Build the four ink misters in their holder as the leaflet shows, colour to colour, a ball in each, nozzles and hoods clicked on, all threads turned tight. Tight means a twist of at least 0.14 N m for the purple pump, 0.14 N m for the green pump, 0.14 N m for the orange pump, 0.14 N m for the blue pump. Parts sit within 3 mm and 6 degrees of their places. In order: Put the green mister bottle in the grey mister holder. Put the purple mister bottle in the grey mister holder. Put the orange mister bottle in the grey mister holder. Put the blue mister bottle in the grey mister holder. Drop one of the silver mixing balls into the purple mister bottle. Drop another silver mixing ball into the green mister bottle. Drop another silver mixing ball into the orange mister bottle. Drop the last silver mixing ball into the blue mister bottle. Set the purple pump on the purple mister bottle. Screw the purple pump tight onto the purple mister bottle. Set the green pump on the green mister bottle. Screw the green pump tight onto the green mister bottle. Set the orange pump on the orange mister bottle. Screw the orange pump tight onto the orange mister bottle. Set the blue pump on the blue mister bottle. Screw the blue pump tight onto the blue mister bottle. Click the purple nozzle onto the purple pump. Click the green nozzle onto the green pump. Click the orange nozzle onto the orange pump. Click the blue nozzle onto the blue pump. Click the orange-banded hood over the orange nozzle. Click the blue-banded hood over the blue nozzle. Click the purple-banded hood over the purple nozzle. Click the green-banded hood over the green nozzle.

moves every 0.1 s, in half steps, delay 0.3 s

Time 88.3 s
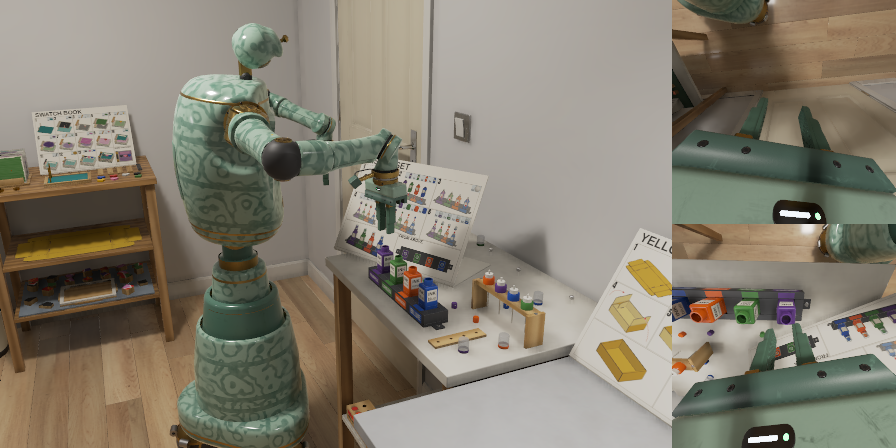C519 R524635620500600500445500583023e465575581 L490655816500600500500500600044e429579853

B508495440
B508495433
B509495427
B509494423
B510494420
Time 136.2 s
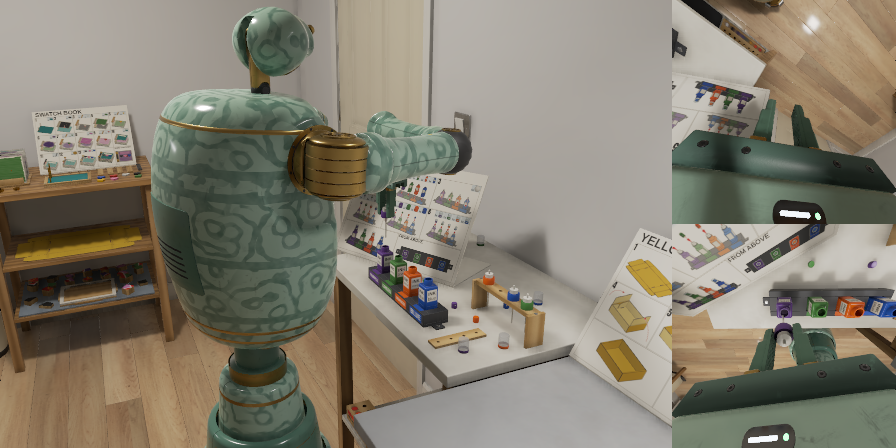C519 R527626624500600500558500419025e553569557 L481628682500600500432500573024e409567677

hold
R498498499
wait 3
R501508496497500500500
R501518493494500498500
R499528494
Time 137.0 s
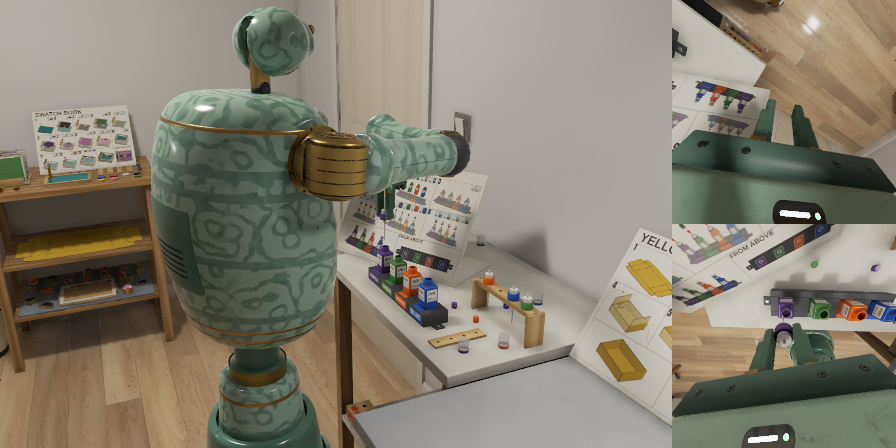C519 R527627624500600500559500419025e553569557 L481628682500600499432500573024e408567677

R498532499
R498532499
R498532499
R500532500
R500530500
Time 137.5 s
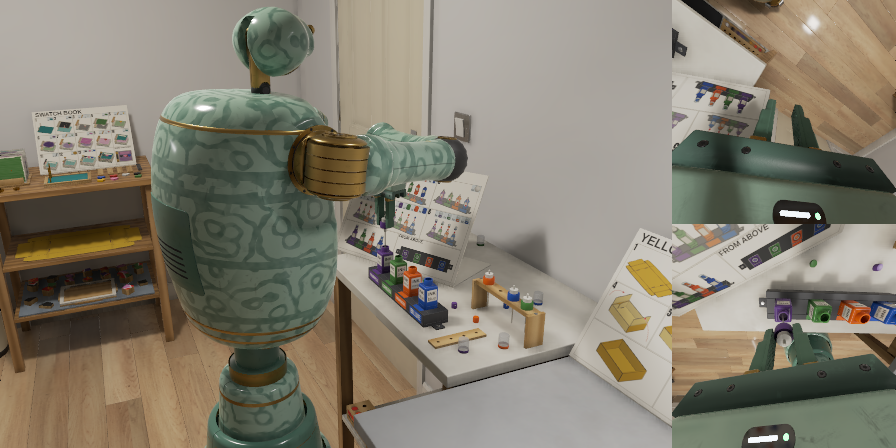C519 R527635624501600497559497419025e552573558 L481628682500600499432500573024e408567677

R498520499
R501510498
R501504498
hold
hold
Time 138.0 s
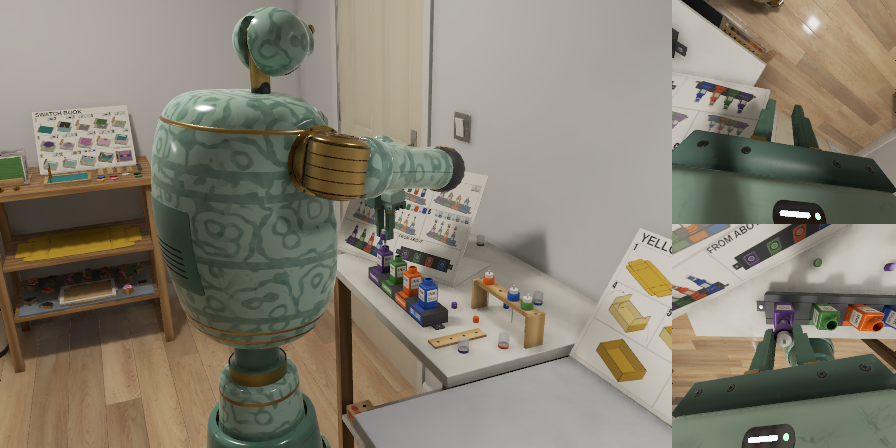C519 R527640624501600498559497419025e551577558 L481628682500600499432500573024e408567677

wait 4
R500510500499500502500
R500520500
R500518500
R500508500
R500504497
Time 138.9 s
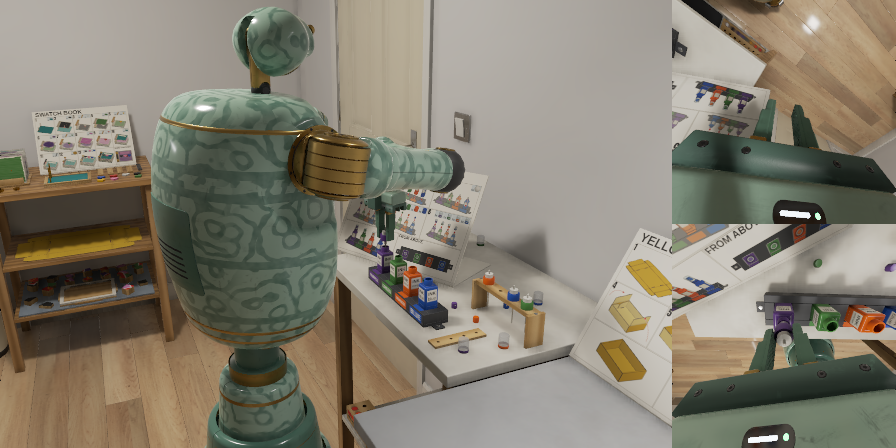C519 R527642624500600497559497419025e550579558 L481628682500600499432500573024e408567677

R500504497
hold
R500502500
R500504500
R498504499
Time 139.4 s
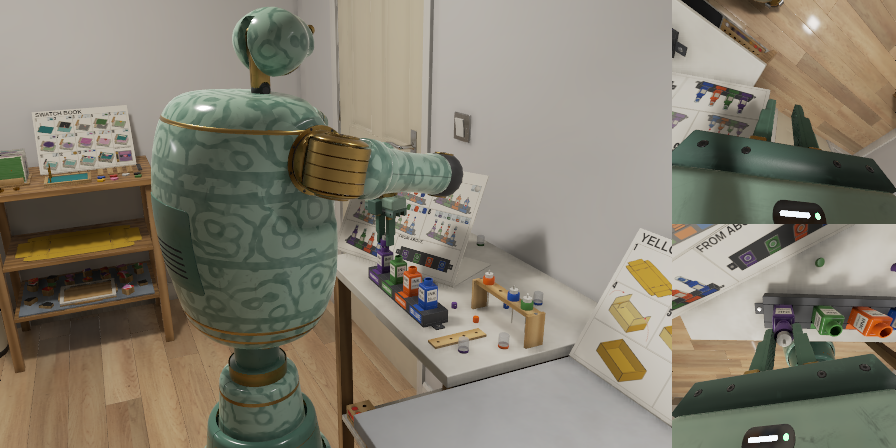C519 R527645624500600497559497419025e550580558 L481628682500600499432500573024e408567677

R498504499
R500504500
hold
hold
R500506500501544498500
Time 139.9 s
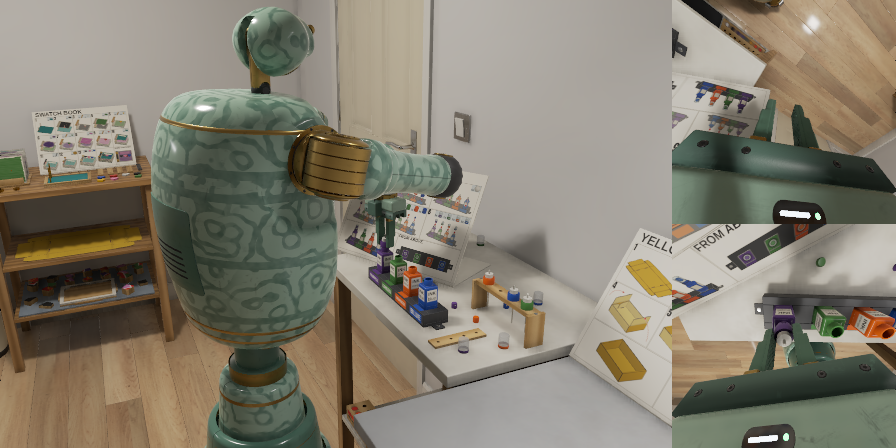C519 R527645624500600497559497419025e549580558 L481628682500600500432500573024e408567677

R498506499501586498500
R498506499501604498500
R498506499501606498500
R498506499501606498500
R498506499501606498500e501478506
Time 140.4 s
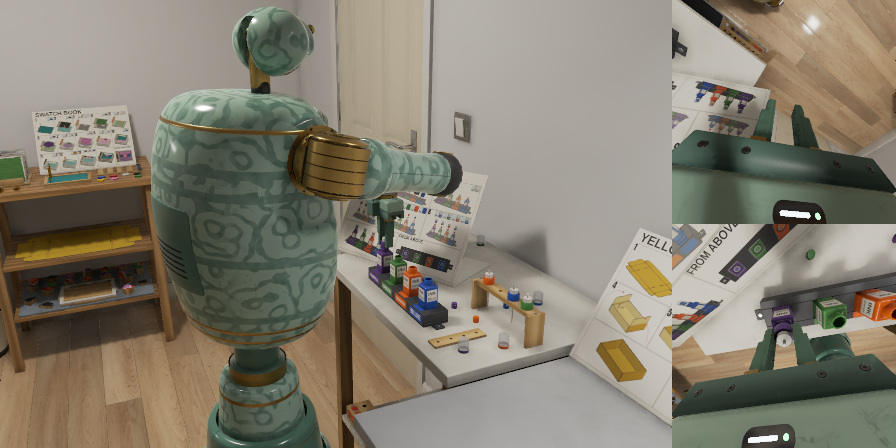C519 R527645624500600497513497401024e550578558 L481628682500600500432500573024e409567677

R499506502501606498500
R499506502500606497500
R500506500500606497500
R500508500501606498500
R500508500501606498500
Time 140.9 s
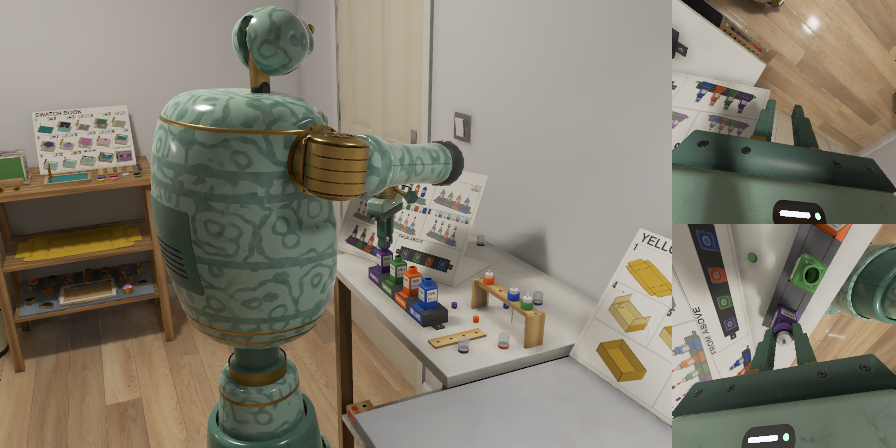C519 R527645624500600497432498427024e550572559 L481628682500600500432500573024e409567677

R500508500501606498500
R501508498500606497500
R501508498498606499500e494476508
R501508498498608499500
R501508498500606497500
